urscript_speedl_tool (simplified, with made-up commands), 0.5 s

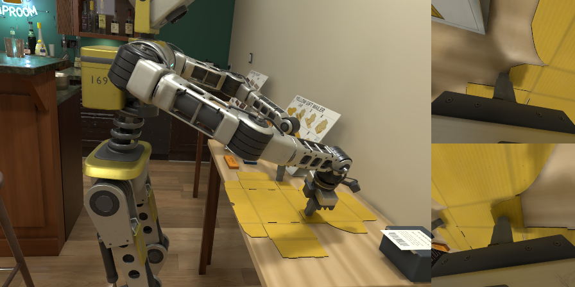R 334 459 816, -5 94 34, 15 34 -93, 0. L 293 468 1059, 0 100 0, 17 0 -99, 0. Base. Camera 480, 3 32 95, 99 -11 0

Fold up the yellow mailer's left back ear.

right: speedl(in_tool([0.000, 0.000, 0.000, 0.00, 0.00, 0.00]), a=5)
right: rq_move(255)
left: speedl(in_tool([-0.001, 0.018, -0.054, 0.00, 0.00, 0.00]), a=5)
left: rq_move(255)
set_base([0.000, 0.000, 0.000])
